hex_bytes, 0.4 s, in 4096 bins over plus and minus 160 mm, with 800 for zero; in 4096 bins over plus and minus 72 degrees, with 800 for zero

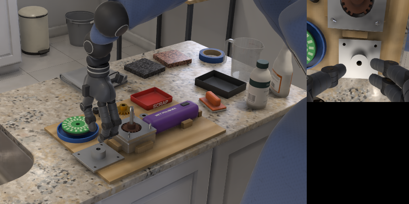R -124 766 1255, 0 100 -1, 65 0 -76, 41, tips 0 -32 177, 15 31 178, -15 31 178. Base. Camera 1784, 2 47 88, 100 -4 0

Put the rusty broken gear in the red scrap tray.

B287C35508027FD80DDC080080A7FF8008027FF80080E7FF800800800
